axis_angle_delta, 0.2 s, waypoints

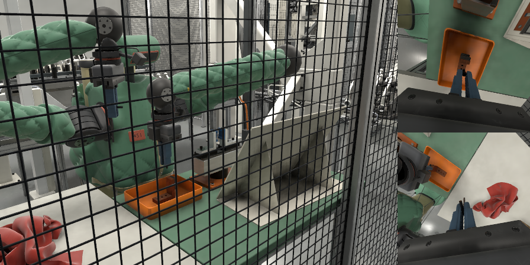R 512 -313 1130, 0 0 -100, 73 -69 0, 4. L 494 -149 948, 1 0 -100, 100 2 1, 9. Camera 1281 -689 1310, -73 63 -28, 66 75 -2

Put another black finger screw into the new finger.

right position: 0.0 0.0 0.0; gripper: 0.0
left position: -0.1 1.8 5.5; rotation: 0.42 0.84 -0.35 0.2; gripper: 0.0
